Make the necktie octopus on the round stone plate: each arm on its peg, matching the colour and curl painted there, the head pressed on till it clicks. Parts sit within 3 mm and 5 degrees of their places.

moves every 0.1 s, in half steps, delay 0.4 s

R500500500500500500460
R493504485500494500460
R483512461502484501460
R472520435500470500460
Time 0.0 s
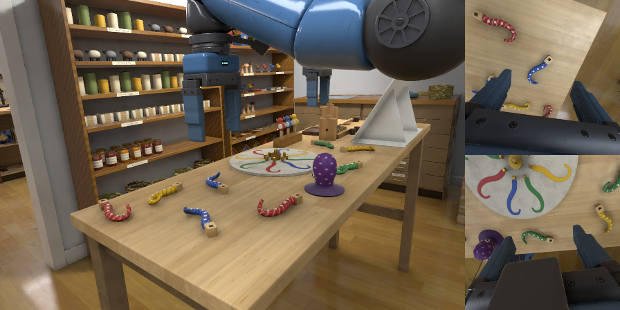C515 R565526483500600500555500584094e608491420 L494526379500600500445500416094e547492324

R462528411498460499463
R455532396498454499500
R454534393498450499500
R454536393499448502500
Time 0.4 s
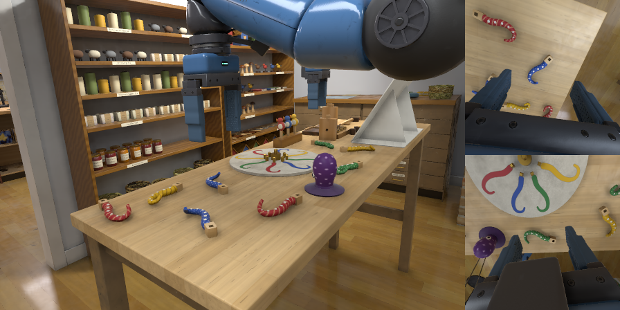C515 R561529475500600500544500590057e609493415 L494526379500600500445500416094e547492324

R453536395499448502500
R452536394499446502500
R452536394499446502500
R454536393499446502500
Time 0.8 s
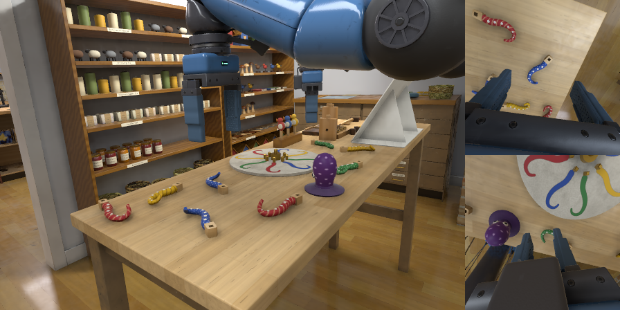C515 R552535454501600500512500599035e611495406 L494526379500600500445500416094e547492324

R454538393500446500500
R454540398500448500500
R455540403499450502500
R462536421499460502500
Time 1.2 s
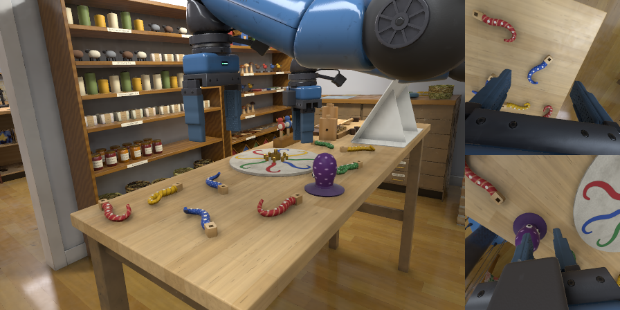C515 R542543431500600500471500596035e613497397 L494526379500600500445500416094e547492324

R474532446499472502500
R486522471499484502500
R495508489
hold
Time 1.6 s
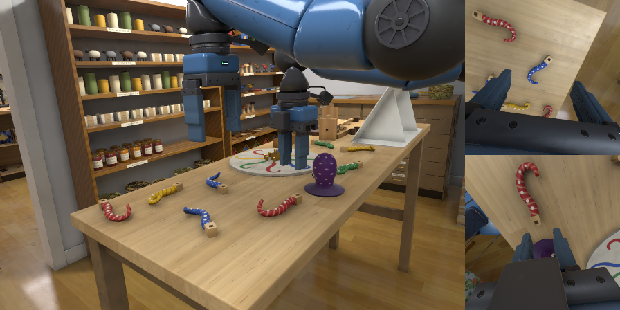C515 R532552408500600501436500577035e611497392 L494526379500600500445500416094e547492324

hold
hold
R498502499498498499500
R497518498498492499500
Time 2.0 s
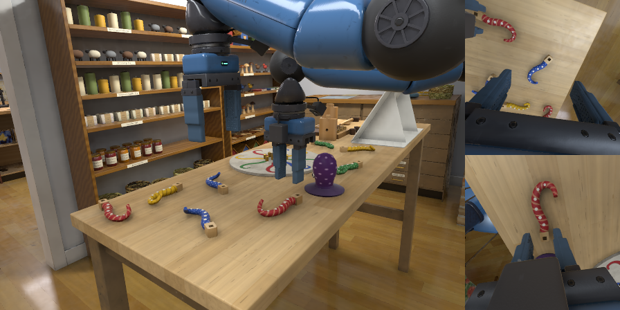C515 R530556403500600501429500570035e609497391 L494526379500600500445500416094e547492324

R496534499500488500500
R497546498500488500500
R497552498500490500500
R498548499
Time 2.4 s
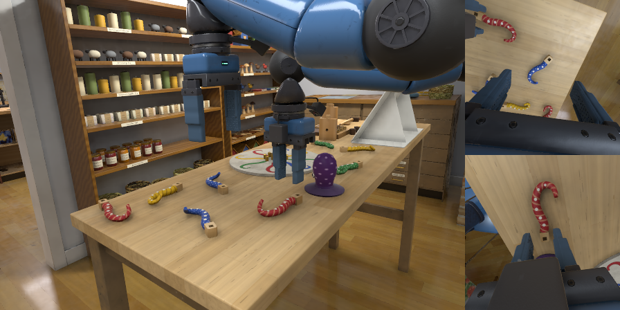C515 R529557403500600500428500569035e609497391 L494526379500600500445500416094e547492324

R500536500500498500466
R500518500
hold
hold
